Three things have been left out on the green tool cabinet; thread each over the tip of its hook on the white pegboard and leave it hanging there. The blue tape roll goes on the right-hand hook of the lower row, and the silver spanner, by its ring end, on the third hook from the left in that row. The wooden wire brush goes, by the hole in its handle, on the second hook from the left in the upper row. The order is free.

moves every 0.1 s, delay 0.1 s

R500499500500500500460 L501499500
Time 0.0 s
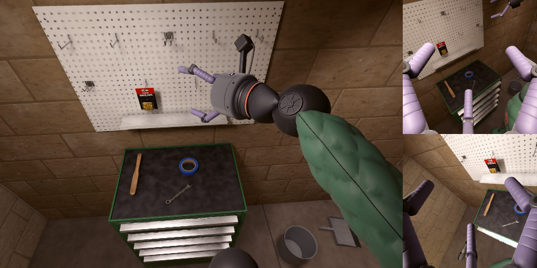C547 R496567353436529571573496568102e563570230 L421566271550507586583466455102e461555168

R500506503500500499460
R500518509499500496460
R501536517498499492500 L500499500
R500553526498498489500
R500565532498498487460
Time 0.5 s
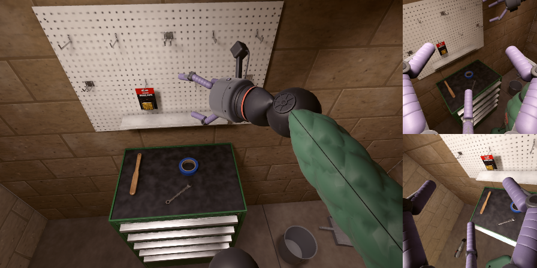C547 R496576357437535570572492569084e551564230 L421565271550507586583466455102e460555168

R501570535498498486460
R502572535497498486478
R504572534497497486500
R503573534497497486500
R503572534497497486500
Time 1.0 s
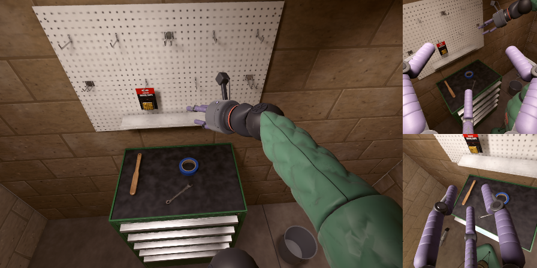C547 R497606372443549566567481572042e541554248 L421566271550507586583466455102e461555167

R502572534497497485500
R502572534496496485500
R502572533496496485500
R502572534496496486500
R502571533497496486500
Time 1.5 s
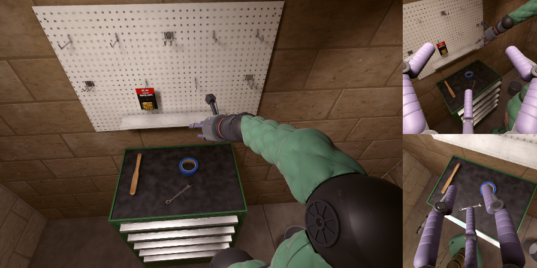C547 R497633384450562560559473577042e540552270 L421566271550507586583466455102e461555167

R502571533496495486500
R501571533496495486500
R501571533496495487500
R500571533496495487500
R500571533496494487500
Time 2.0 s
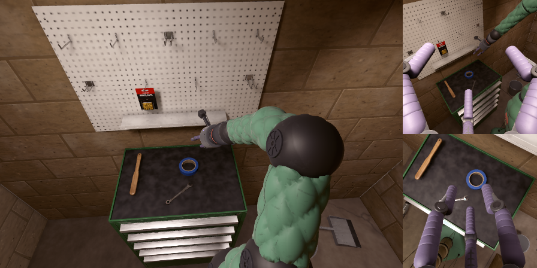C547 R497664398459575552547468582042e538559300 L421566271550507586583466455102e461555167

R500570532496494487500
R500569531496494487500
R500565530496494488500
R499560528496495489500e489537559
R498555526496495490500e488539553
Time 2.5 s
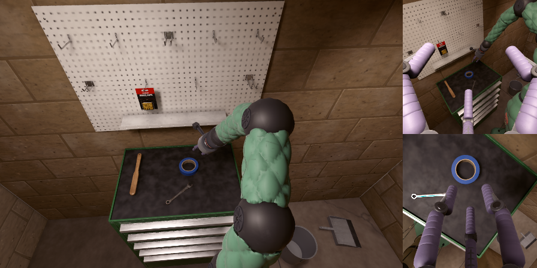C547 R498694411469585543533467588042e534573329 L421566271550507586583466455102e461555167

R498550524497495491500
R498545521498495492500
R498543519498496492500
R497548520497496492500
R497556524496495490500
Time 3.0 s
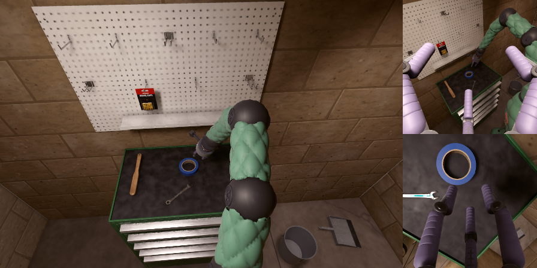C547 R496717421478591536522469593042e529591351 L421566271550507586583466455102e461555167

R497559523495494490500
R498552520496495491500
R499535513497497494500
R500517506
R501504501500499499500
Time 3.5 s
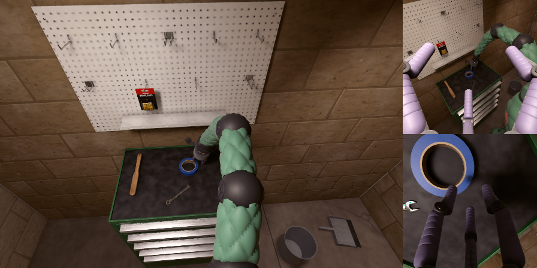C547 R496737428486595529513473595042e523610359 L421566271550507586583466455102e461555166

R500498499
hold
hold
R499504501
R497511502
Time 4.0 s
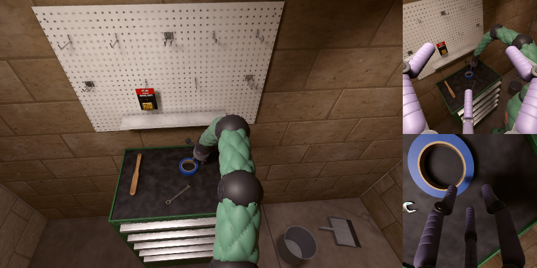C547 R495737429485595529512473595042e523611360 L421566271550507586583466455102e461555167

R496519502
R495524503
R495524504
R496522505
R497517504
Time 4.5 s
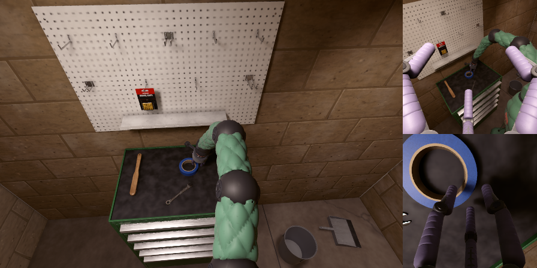C547 R493747431485595529512473596042e521620363 L421566271550507586583466455102e461555166

R498512503
R499507501
hold
R500499499
hold
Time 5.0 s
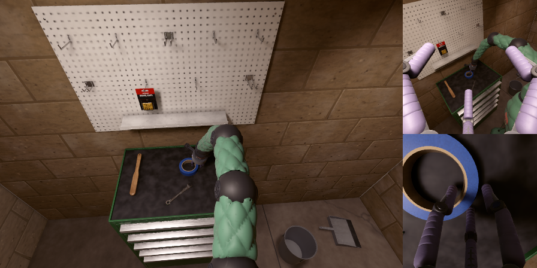C547 R493751432485595529512473595042e520624364 L421566271550507586583466455102e461555166

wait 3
R500496498
R500496497
hold
R500497498
hold
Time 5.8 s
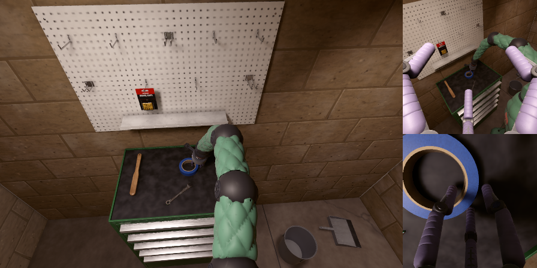C547 R493750432485595529512473595042e520623364 L421566271550507586583466455102e461555166

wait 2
R500498498500500500460
R500498498500500500460
R500498498500500500460
hold
R500498499500500500463
hold
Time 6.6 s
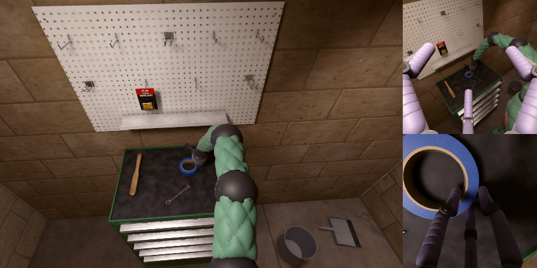C547 R493750432485595529512473595024e520623364 L421566271550507586583466455102e461555166

hold
hold
hold
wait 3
R500490496
R501481494501500500500
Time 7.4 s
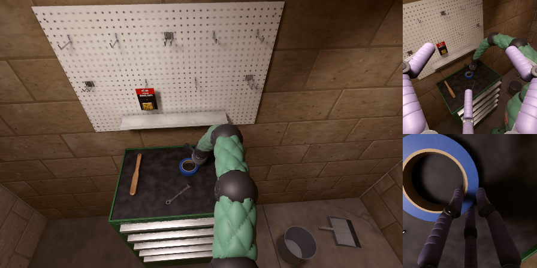C547 R493750432486595529512473596022e520623364 L421566271550507586583466455102e461555166

R503465491503501501500
R506453489505501501500
R511448488508502501500
R514449488510502502500
R516453489511503502500
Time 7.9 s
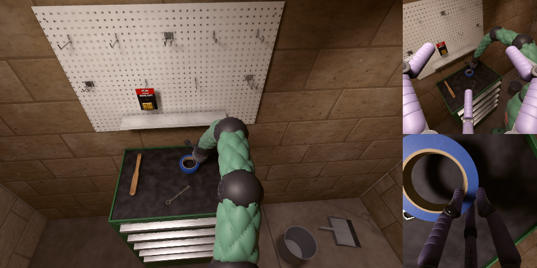C547 R495735429485592535514467593022e524608356 L421566271550507586583466455102e461555166

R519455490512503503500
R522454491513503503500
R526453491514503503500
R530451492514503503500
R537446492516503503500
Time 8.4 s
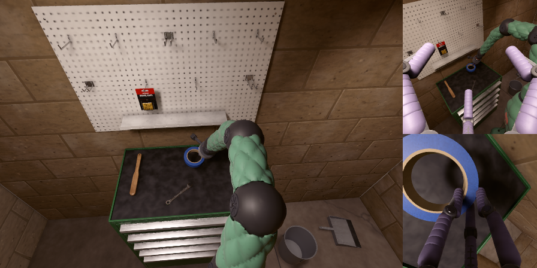C547 R503719426484585550519453586022e528600341 L421566271550507586583466455102e461555166

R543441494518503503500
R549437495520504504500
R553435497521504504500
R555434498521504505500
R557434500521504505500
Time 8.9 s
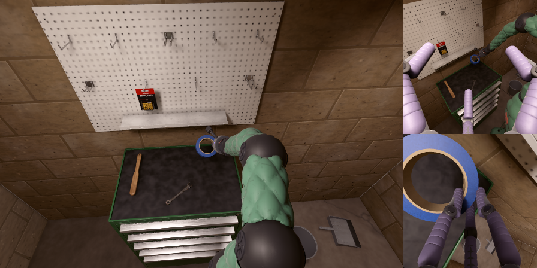C547 R520695425483568571526434570022e535591321 L421566271550507586583466455102e461555167

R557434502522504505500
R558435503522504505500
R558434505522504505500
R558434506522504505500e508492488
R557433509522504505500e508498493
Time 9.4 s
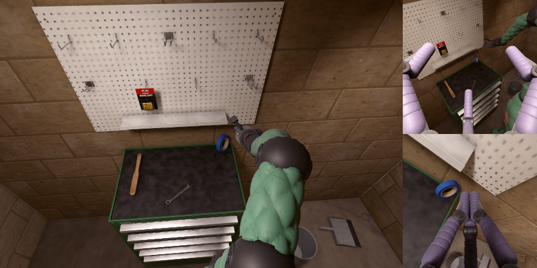C547 R544669426483542589535418545002e540582311 L421566271550507586583466455102e461555167

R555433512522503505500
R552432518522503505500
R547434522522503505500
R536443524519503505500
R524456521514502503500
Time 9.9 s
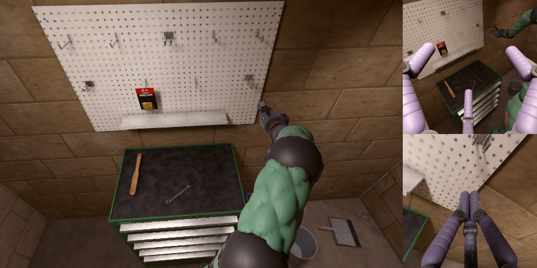C547 R566641433485512598542411517002e544581311 L421566271550507586583466455102e460555167

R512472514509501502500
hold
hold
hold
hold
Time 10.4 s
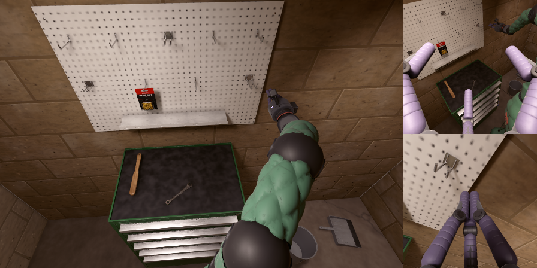C547 R572630438487498599545411505002e546582314 L421566271550507586583466455102e460555167

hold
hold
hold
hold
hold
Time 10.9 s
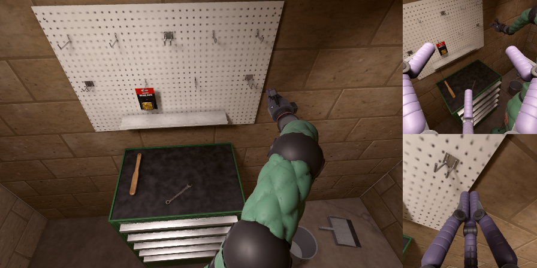C547 R572630439487498599545411505002e546582314 L421566271550507586583466455102e460555167

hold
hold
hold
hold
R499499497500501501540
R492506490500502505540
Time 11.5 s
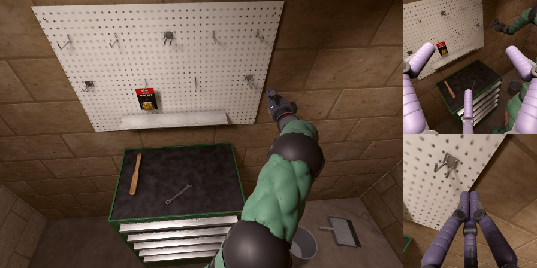C547 R572630439487498599545411505002e546582314 L421566271550507586583466455102e460555167

R482514481500503510540
R467526469500505517540
R454534460499506522540e481500478
R443541457496506525540e480501478
R438542458494505526527e481502479
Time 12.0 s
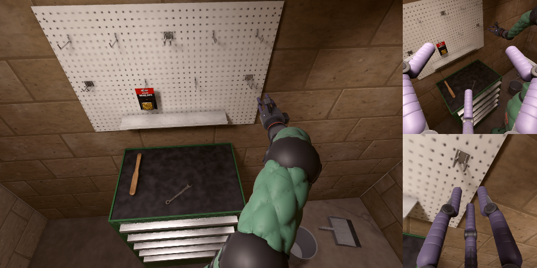C547 R561639429493497600562422502043e540582307 L421565271550507586583466455102e460555167

R434542462492504526500
R432542465490504526500
R430541467488504525500
R428541469487504525500
R427541471486504524500
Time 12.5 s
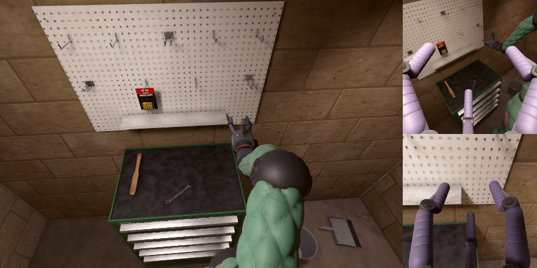C547 R536655415499507600585447505064e535581302 L421566271550507586583466455102e461555167

R427540472486505524500
R426540474485506524500
R426540474484507524500
R425541476483509523500
R426541476482510523500
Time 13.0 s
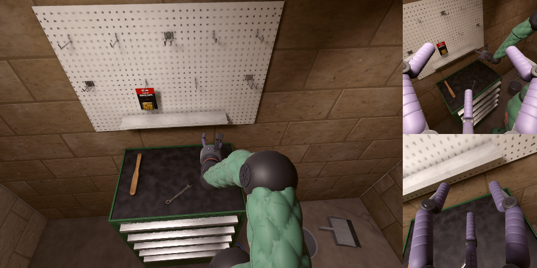C547 R503674403501530595599484504064e528584305 L421566271550507586583466455102e461555167

R425541478482511522500
R425541479482512522500
R425541480481513521500
R425541481481514521500
R425541482480515520500
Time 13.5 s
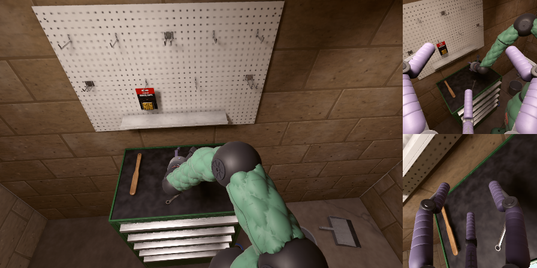C547 R475690396503552585599511489064e516589314 L421566271550507586583466455102e461555167

R425542483480517519500
R425543484480518518500
R426544486480519517500
R428545489479520517500e446535520
R430546492478520516500
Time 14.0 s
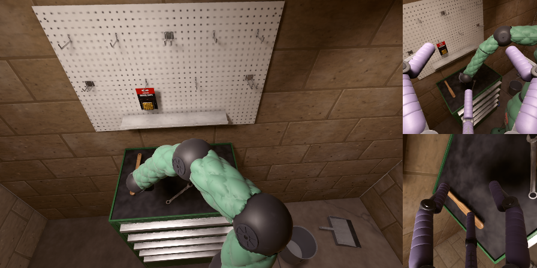C547 R444708389506575566587529460064e494598324 L421566271550507586583466455102e461555167

R435548497478521516500
R441550501478521516500e458550521
R453547506480519515500e469550519
R467540509483515514500e480543519
R482526509489510510500
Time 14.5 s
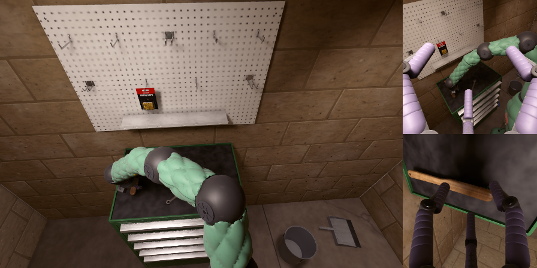C547 R416731387503593536561527425064e473620333 L421566271550507586583466455102e462556166

R493512506
R500502504498502503500
hold
R502498500
hold
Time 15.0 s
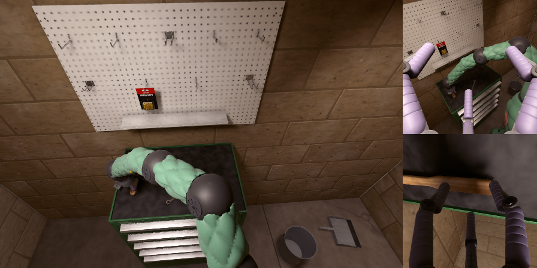C547 R412736389499596529554525420064e472623336 L421565271550507586583466455102e462556167

hold
hold
R503499500
hold
hold
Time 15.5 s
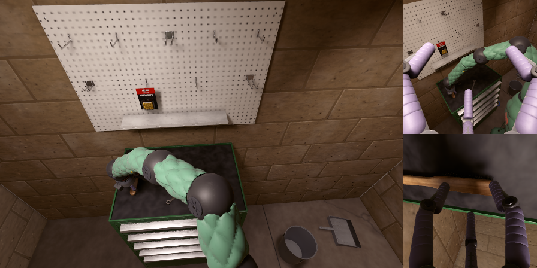C547 R413736389498596529554525420064e472623336 L421565271550507586583466455102e462556167

hold
R501511501500499500500
R501523502
R501530503
R501527504
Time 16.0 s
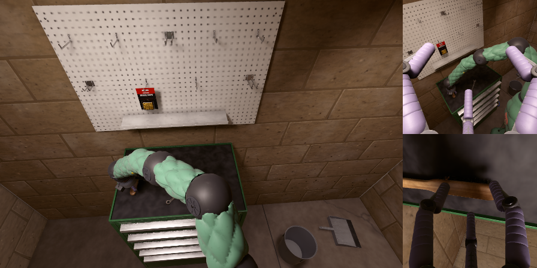C547 R413741390498596528555525420064e471625337 L421565271550507586583466455102e462556167

R501522505
R501519505
R501513503
hold
hold
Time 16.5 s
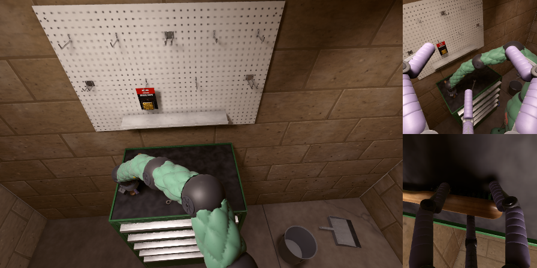C547 R413750392498596528555525420064e470634338 L421565271550507586583466455102e462556166

hold
hold
R501498499500500500460
R501498499500500500460
R501498499500500500460
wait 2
R501499499500500500460
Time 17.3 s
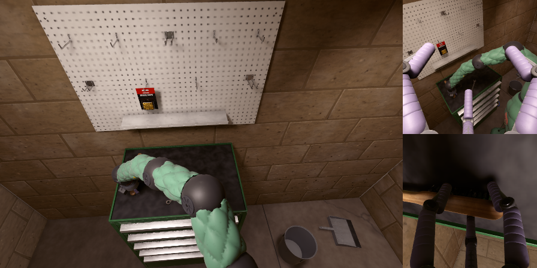C547 R413750392498596528555525420053e470634338 L421565271550507586583466455102e462556166

R501499499500500500460
R501499499500500500490
R501499499500500500490
R501499499500500500490
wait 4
R502490497
R502481495
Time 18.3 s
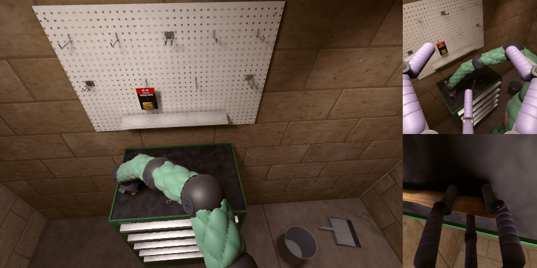C547 R413750392498596528555525420043e470634338 L421565271550507586583466455102e462556167

R506466492501499500500
R514458489502498498500
R536462484503496494500
R558472482505493490500
R575481482506492487500
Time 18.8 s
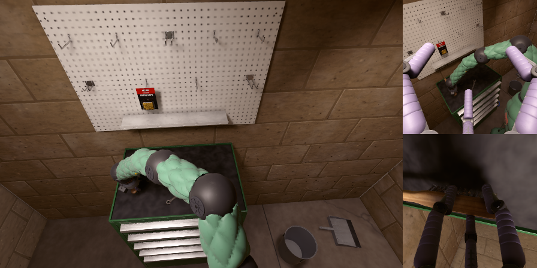C547 R422737387502595532559524423043e477620335 L421565271550507586583466455102e462556167

R582486482506491485500
R583487483506491485500
R583487483506491484500
R583487483506491484500
R583486484505491484500
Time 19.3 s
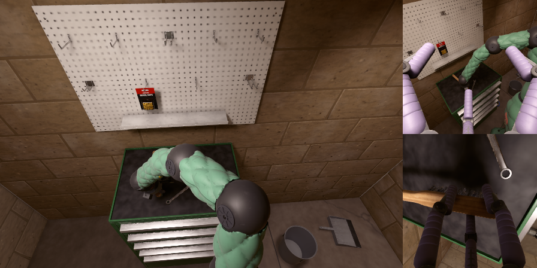C547 R455732381515590541573517434043e494608329 L421565271550507586583466455102e461555167

R584486484505491484500
R584485485504491484500
R584486486504492483500
R584486487504492483500e535485489
R584486488503492483500
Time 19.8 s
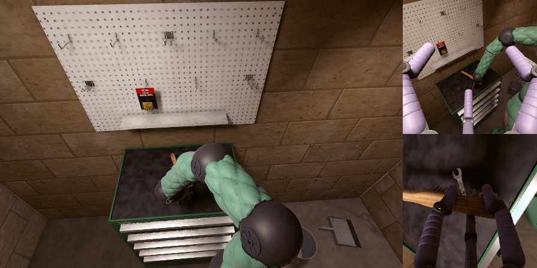C547 R485727376527583548583505444043e507602324 L421565271550507586583466455102e461555167

R584485488503492483500
R584485489503493483500e533488492
R584486489503493483500e532490493
R584486490502493483500
R584487491502493483500
